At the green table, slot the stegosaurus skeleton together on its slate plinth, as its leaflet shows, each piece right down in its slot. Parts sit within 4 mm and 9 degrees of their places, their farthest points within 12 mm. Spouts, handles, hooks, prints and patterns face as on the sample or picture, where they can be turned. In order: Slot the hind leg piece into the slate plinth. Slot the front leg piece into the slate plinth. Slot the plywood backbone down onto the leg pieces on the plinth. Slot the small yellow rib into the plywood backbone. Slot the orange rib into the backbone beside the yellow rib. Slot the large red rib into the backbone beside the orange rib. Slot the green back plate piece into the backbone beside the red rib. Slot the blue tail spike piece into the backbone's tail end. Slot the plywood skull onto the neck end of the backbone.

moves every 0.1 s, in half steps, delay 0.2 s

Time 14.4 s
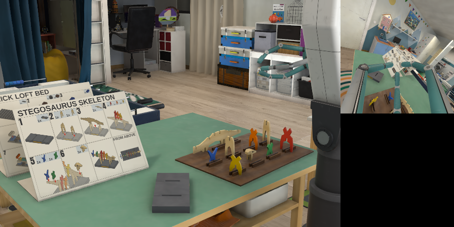C515 R578554597401515498498502600028t500480699i518510700m482510700e693584535

R515448609459532537500e535472513
R524460625454538536500e535470513
R535478640450542533500e535468513
R544498655445546529500e534466517
R556524666439550527500e533464519
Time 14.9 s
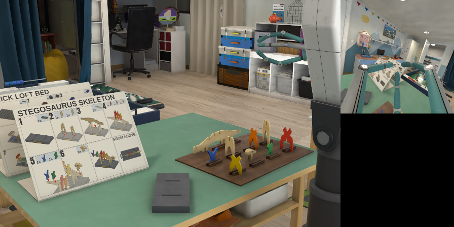C515 R581540619402491517514529595028t500480699i518510700m482510700e701578541

R565552674433554526500e531466522
R567578681423556529500e520472531
R556600683410554536500
R525610671402548548500
R490606648402540555500
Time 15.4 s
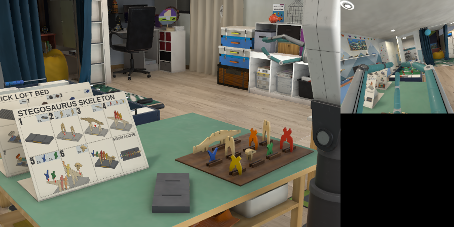C515 R594545656417488554531570564028t500480699i518510700m482510700e708570548

R462602622405532557500e441518579
R444598602407528554500e439510582
R433602587410526551500e438504583
R426606572411526545500e440494585
R424610561410526539500
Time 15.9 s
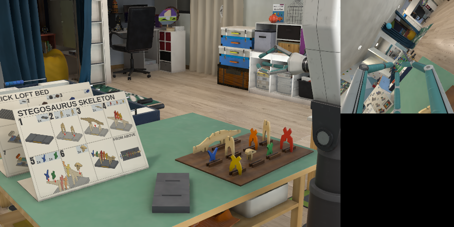C515 R596568688436508576507600495028t500480699i518510700m482510700e698573564

R425608547412526533500
R428604535414528527500e449464589
R433600521416528521500e451456586
R442592513418530515500e456446586
R452582502421532510500e456442582
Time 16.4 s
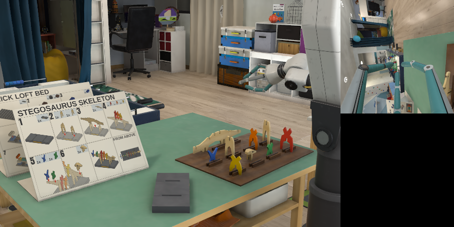C515 R581592700443538573473575439028t500480699i518510700m482510700e682572581

R460572494425532505500e460438577
R472562487428534500500e460436573
R483550483434534497500e464434568
R492538480439536493500e466432562
R504526478443536491500e469430557
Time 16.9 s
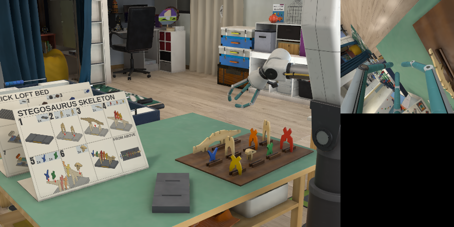C515 R572611700453570554451530418028t500480699i518510700m482510700e671562598

R513514478445538488500e471430551
R521504478449538486500e475430546
R526496477454536485500e478432541
R529488477460536484500e482434536
R533482477463534483500e483438530
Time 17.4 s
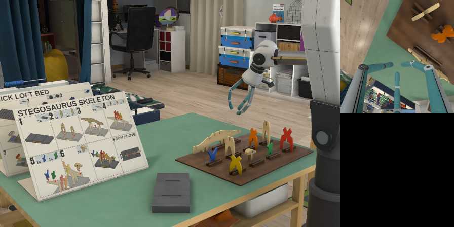C515 R574617694470590531430501428028t500480699i518510700m482510700e663549610

R538478478466534483500e487438528
R542478479467532481500e488444523
R547478475468532480500e492448519
R554478472470530481500e498452516
R555476471471526482500e503456512
